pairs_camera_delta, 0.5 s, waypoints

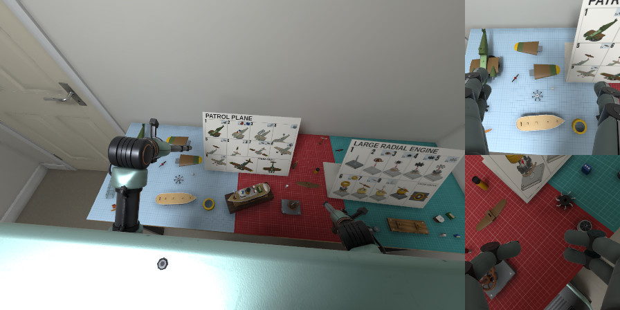R 408 234 733, 32 6 95, 63 73 -26, 48, tips 0 -33 130, 12 32 130, -12 32 130. L -228 -34 652, -1 -12 99, 99 13 3, 126, tips 0 75 145, 12 -74 147, -12 -74 147. Base. Camera 863, 0 -51 -86

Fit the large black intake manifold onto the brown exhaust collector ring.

R: position x=+52 y=+17 z=-12 rotation rx=-3.9 ry=+4.8 rz=-8.0 thumb thumb_x=+0 thumb_y=+0 thumb_z=+0 index index_x=+0 index_y=+0 index_z=+0 middle middle_x=+0 middle_y=+0 middle_z=+0 | L: position x=+0 y=+0 z=+0 | base forward=+0 left=+0 turn_left=+0.0
